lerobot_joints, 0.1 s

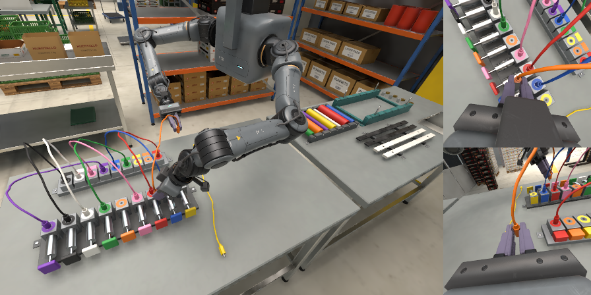R joints 77 45 -116 116 6 1 -115, 423 34 121, 20 92 -34, 98 -21 0, 14. L joints 61 44 -47 64 -74 -4 45, 658 307 121, 35 -46 -82, -79 -61 1, 14. Torso joints 444. Base. Camera 806 721 678, -53 -54 -65, -75 65 7
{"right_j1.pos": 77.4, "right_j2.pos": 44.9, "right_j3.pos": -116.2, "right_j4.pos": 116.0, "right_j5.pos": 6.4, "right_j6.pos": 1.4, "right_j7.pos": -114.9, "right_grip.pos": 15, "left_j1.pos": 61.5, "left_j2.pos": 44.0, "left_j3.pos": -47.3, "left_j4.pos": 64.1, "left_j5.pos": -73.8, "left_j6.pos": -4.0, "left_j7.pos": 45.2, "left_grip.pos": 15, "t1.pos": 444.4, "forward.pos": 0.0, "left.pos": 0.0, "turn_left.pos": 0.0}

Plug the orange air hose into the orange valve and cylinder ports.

{"right_j1.pos": 77.4, "right_j2.pos": 44.7, "right_j3.pos": -116.1, "right_j4.pos": 115.9, "right_j5.pos": 6.4, "right_j6.pos": 1.4, "right_j7.pos": -114.8, "right_grip.pos": 0, "left_j1.pos": 61.4, "left_j2.pos": 44.1, "left_j3.pos": -47.2, "left_j4.pos": 64.1, "left_j5.pos": -73.7, "left_j6.pos": -3.9, "left_j7.pos": 45.1, "left_grip.pos": 0, "t1.pos": 444.5, "forward.pos": 0.0, "left.pos": 0.0, "turn_left.pos": -1.3}
